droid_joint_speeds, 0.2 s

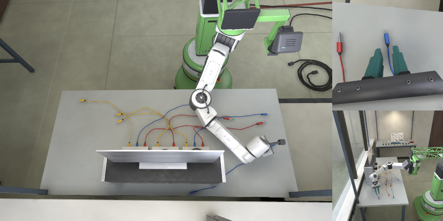R joints 31 84 -97 75 -61 68 -72, 847 207 55, -18 55 -82, 95 31 0, 24. Torso joints 295. Base. Camera 1107 -286 1181, -39 -4 -92, 0 100 -4

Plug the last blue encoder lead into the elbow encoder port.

[-0.08, -0.04, -0.03, 0.00, -0.05, -0.08, 0.06, 0.75, 0.000, 0.000, 0.000, 0.00]
